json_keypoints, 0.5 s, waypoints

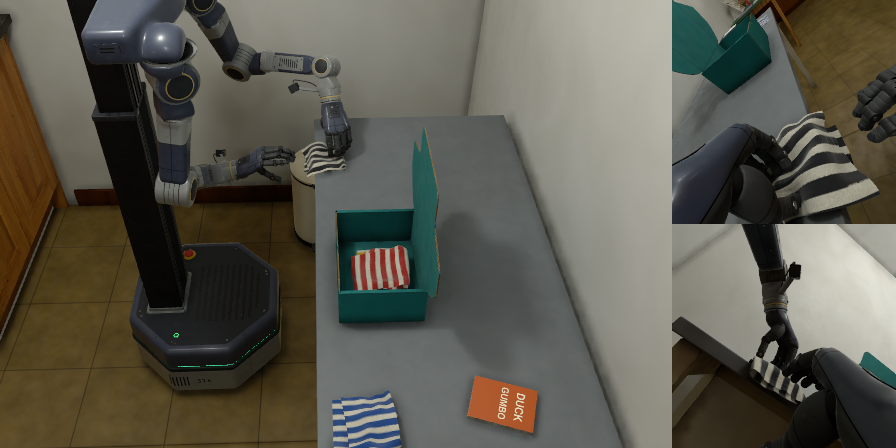R 301 29 772, 89 5 -45, 45 3 89, 84, tips 15 -3 125, 21 96 126, 4 96 126, -13 97 122, -28 96 107. L 441 45 818, 1 -3 -100, -18 98 -3, 28, tips 15 -25 124, 21 -68 125, 4 -69 125, -12 -63 122, -28 -65 109. Base. Camera 399 -1558 2044, 3 72 -69, 100 -4 0
{"right": {"points": [194.2, 23.3, 825.5, 277.9, 27.5, 725.1, 324.6, 30.3, 818.1], "thumb": [15.0, -3.0, 124.5], "index": [20.6, 96.1, 125.7], "middle": [3.9, 96.2, 125.7], "ring": [-13.0, 96.6, 122.1], "little": [-27.8, 95.9, 106.6]}, "left": {"points": [440.2, 48.6, 937.5, 436.9, 68.5, 816.8, 445.4, 21.2, 818.3], "thumb": [14.6, -25.2, 124.4], "index": [21.1, -67.9, 125.2], "middle": [4.1, -68.5, 125.2], "ring": [-12.5, -63.1, 121.6], "little": [-27.6, -64.8, 109.0]}, "base": [0.0, 0.0, 0.000]}

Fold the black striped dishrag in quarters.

{"right": {"points": [206.0, 23.0, 831.8, 295.7, 27.5, 736.1, 337.1, 30.1, 834.0], "thumb": [15.1, -3.0, 124.6], "index": [20.6, 97.8, 125.7], "middle": [3.9, 96.4, 125.7], "ring": [-13.0, 96.9, 122.1], "little": [-28.1, 97.5, 106.4]}, "left": {"points": [440.4, 48.9, 936.6, 437.3, 67.8, 816.0, 445.0, 22.3, 817.5], "thumb": [15.2, -25.4, 123.6], "index": [21.1, -67.7, 125.2], "middle": [4.1, -67.8, 125.1], "ring": [-12.5, -62.6, 121.6], "little": [-27.5, -65.4, 109.0]}, "base": [0.2, 0.4, 0.000]}
